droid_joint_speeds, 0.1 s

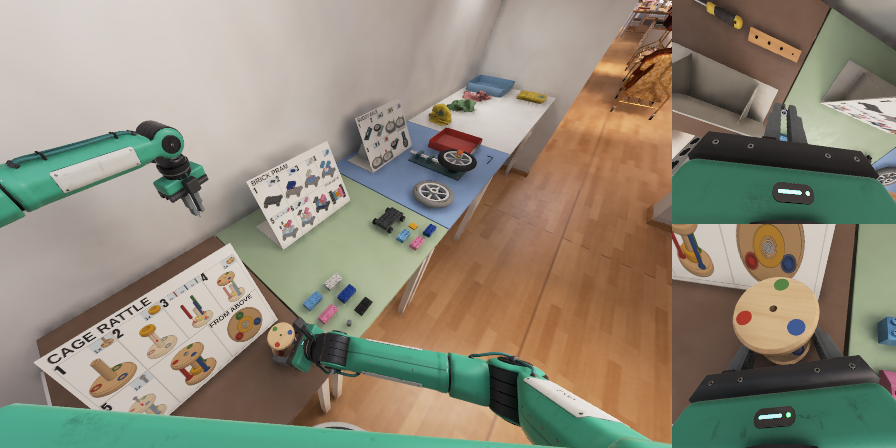R joints 30 15 -86 91 -160 29 -166, 397 175 818, 24 75 -62, 95 -30 0, 75. L joints 90 58 -95 86 90 -85 -87, 640 432 1126, 1 0 -100, 91 -42 0, 10. Torso joints 807. Base. Camera 137 7 1600, 70 4 -71, 6 -100 0

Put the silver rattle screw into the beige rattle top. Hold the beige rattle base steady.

[0.00, 0.00, 0.00, -0.01, 0.01, 0.00, 0.00, 0.41, 0.00, 0.14, 0.06, 0.74, -0.04, -0.06, 0.61, 1.00, 0.001, 0.000, 0.000, 0.00]
